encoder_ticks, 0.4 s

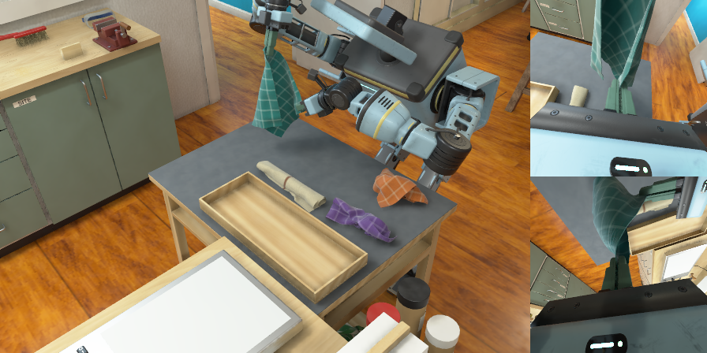R joints 158 31 -70 84 103 -115 -117, 500 -178 1225, 35 8 -94, 6 99 10, 2. L joints 129 28 -73 106 -69 51 -12, 469 -72 1064, 1 -84 -54, -100 -2 0, 2. Torso joints 307. Base. Camera 1425 945 1890, -48 -62 -62, -76 65 -6
3846,2406,1254,2999,3219,742,719,2,3517,2370,1216,3249,1260,2624,1916,2,307,0,0,2048

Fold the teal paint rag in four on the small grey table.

3862,2413,1216,2984,3266,738,841,4,3556,2368,1216,3227,1290,2699,1912,5,308,0,0,2048
